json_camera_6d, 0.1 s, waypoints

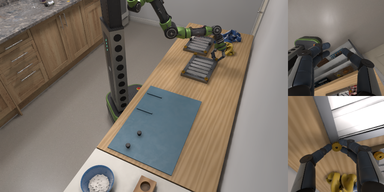R 592 -304 1756, -1 71 70, -78 -45 45, 18, tips 0 -18 145, 12 16 146, -12 18 146. L 153 -943 2290, 1 72 69, 93 -26 27, 30, tips 0 24 145, 12 -23 146, -12 -23 147. Base. Camera 1904, 0 -72 -69
{"right": {"position": [0.592, -0.304, 1.756], "rotation": [-0.632, 0.541, -0.555, -0.775, -0.449, 0.445], "gripper": 0.018, "thumb": [0.000, -0.018, 0.145], "index": [0.012, 0.016, 0.146], "middle": [-0.012, 0.018, 0.146]}, "left": {"position": [0.153, -0.943, 2.290], "rotation": [-0.374, -0.638, 0.673, 0.927, -0.262, 0.268], "gripper": 0.030, "thumb": [0.000, 0.024, 0.145], "index": [0.012, -0.023, 0.146], "middle": [-0.012, -0.023, 0.147]}, "base": [0.000, 0.000, 0.000]}

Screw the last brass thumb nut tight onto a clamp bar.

{"right": {"position": [0.593, -0.304, 1.755], "rotation": [-0.999, -0.025, 0.027, 0.037, -0.695, 0.719], "gripper": 0.003, "thumb": [0.000, -0.010, 0.142], "index": [0.012, 0.012, 0.145], "middle": [-0.012, 0.011, 0.144]}, "left": {"position": [0.152, -0.943, 2.290], "rotation": [-0.383, -0.638, 0.668, 0.924, -0.268, 0.274], "gripper": 0.029, "thumb": [0.000, 0.023, 0.145], "index": [0.012, -0.022, 0.146], "middle": [-0.012, -0.022, 0.147]}, "base": [0.000, 0.000, 0.000]}
